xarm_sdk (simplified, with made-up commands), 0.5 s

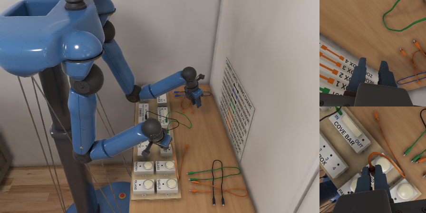R 356 -137 183, 25 43 -87, 86 -50 0, 10. L 555 185 183, 28 17 -94, -57 82 -2, 25. Base. Camera 292 -1008 1059, 4 80 -60, 100 -4 1
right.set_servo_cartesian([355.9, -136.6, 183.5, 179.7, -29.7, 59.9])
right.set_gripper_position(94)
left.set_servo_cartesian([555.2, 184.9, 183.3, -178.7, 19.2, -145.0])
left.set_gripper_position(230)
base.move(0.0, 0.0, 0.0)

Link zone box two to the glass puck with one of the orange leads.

right.set_servo_cartesian([355.3, -137.0, 183.5, 179.7, -29.8, 59.9])
right.set_gripper_position(4)
left.set_servo_cartesian([521.9, 77.2, 130.0, -182.5, 25.2, -125.4])
base.move(-0.1, 0.1, 0.0)
